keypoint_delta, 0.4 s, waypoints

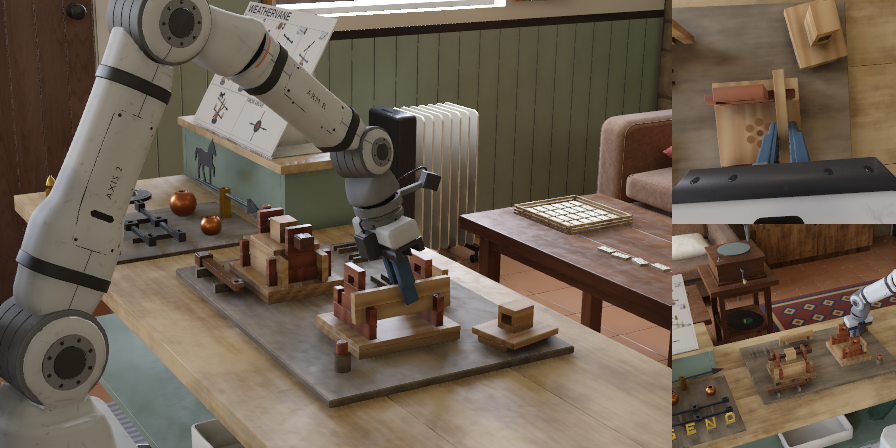R 101 559 1527, 30 95 8, 46 -7 -88, 11. Camera 646, 0 29 96, 100 0 0

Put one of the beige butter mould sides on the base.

R498503503504500490494502510
